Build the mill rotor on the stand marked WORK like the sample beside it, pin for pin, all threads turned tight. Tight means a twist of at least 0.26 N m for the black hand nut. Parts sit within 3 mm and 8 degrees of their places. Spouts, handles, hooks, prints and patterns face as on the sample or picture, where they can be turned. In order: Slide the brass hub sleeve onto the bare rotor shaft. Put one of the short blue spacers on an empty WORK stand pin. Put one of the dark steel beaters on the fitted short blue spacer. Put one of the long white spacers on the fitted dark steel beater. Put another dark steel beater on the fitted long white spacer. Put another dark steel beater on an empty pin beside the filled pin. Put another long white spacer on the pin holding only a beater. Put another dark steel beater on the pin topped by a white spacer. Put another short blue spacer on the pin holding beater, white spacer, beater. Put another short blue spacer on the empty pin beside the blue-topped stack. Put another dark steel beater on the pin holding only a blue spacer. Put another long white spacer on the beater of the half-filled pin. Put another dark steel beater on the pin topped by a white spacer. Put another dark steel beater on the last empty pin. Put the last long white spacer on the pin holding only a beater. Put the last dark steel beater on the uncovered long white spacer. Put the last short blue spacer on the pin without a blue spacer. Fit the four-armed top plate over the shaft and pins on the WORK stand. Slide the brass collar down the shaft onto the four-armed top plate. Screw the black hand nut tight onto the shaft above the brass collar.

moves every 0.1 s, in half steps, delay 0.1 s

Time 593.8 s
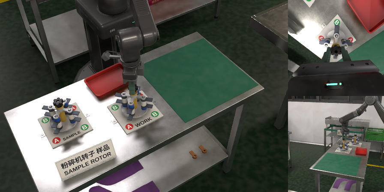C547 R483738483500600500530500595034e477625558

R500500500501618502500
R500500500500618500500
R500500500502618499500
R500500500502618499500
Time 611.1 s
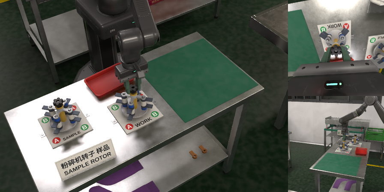C547 R483739483500600500413500451048e477625558

hold
R501498502500490500500
R501498502500448500500
R501498502500406500500
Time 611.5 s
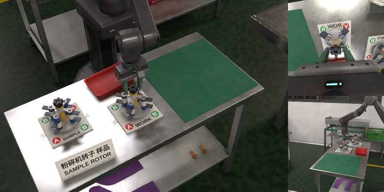C547 R483738483500600500418500443048e477625558

R501498502500390500500
R501500502499386498500
R501500502499386498500
R499498503500388500500
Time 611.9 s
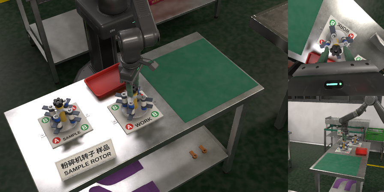C547 R483739483500600500488500401048e477625558

R499498503500388500500
R501498502500386500500
R501498502500386500500
R501498502500386500500
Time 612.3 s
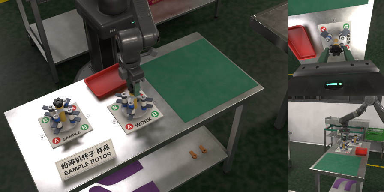C547 R483739483500600500568500427048e477625558

R501498502500386500500
R501498502499388498500
R499498503499388498500
R499498503500386500500
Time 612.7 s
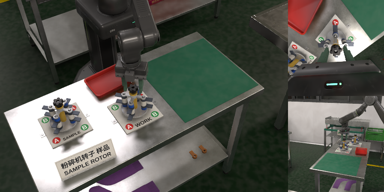C547 R483739483500600500600500505048e477625558

R501498502500386500500
R501498502500388500500
R499498503500388500500
R501498502500386500500
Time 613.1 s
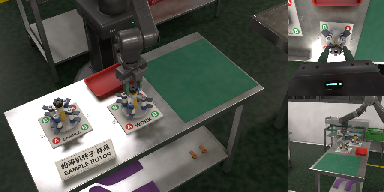C547 R483739483500600500561500579048e477626557

R501498502499386498500
R501498502499386498500
R499498503498388501500
R501498502498388501500
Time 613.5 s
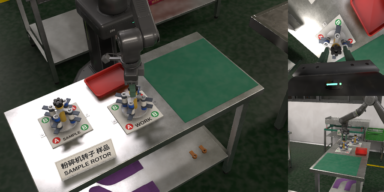C547 R483738483500600500478500597048e477625558

R501498502499386498500
R498498501499398498500
R499500503500440500500
hold
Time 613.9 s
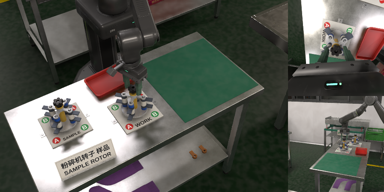C547 R483738483500600500416500554048e477625558

R501498502
R501498502500500500500
R501498502
hold
R501498502500500500460
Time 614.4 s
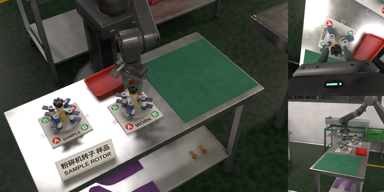C547 R483739483500600500414500551048e477626557

R499498503500500500460
R499498503498500501460
R501498502498500501460
R501498502500500500490
R501498502500500500490
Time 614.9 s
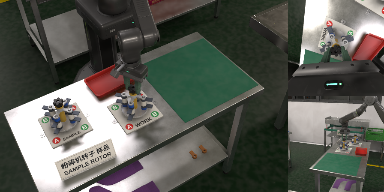C547 R483739483500600500414500551034e477626557

R501498502500512500490
R501498502500554500500
R501498502500594500500
R501498502500610500500
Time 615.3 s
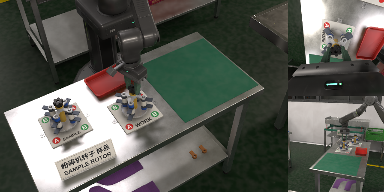C547 R483739483500600500448500586034e477626557

R501498502500612500500
R501498502500614500500
R501498502501614502500
R501498502501612502500
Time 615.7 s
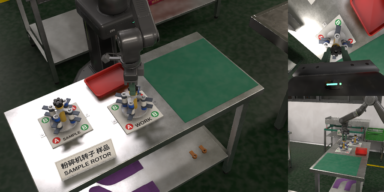C547 R483739483500600500522500598034e477625558

R501498502501612502500
R500498500501614502500
R500498500501614502500
R500498500501614502500
